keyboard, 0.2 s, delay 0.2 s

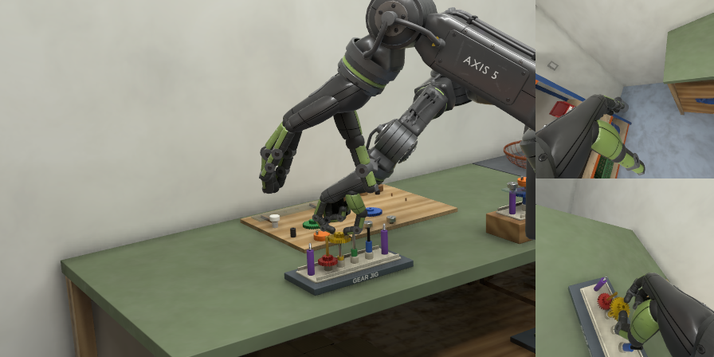R 107 583 1669, -5 100 0, -91 -5 40, 7, tips 17 30 107, 18 61 108, 6 44 67, -10 42 60, -21 40 54. L 49 293 1041, 0 100 0, 94 0 -34, 96, tips 15 12 123, 21 -106 124, 4 -106 125, -13 -107 122, -28 -104 102. Base. Camera 1517, -2 26 96, 100 6 0

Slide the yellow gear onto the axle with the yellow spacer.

R> d1 f12 w1 x3
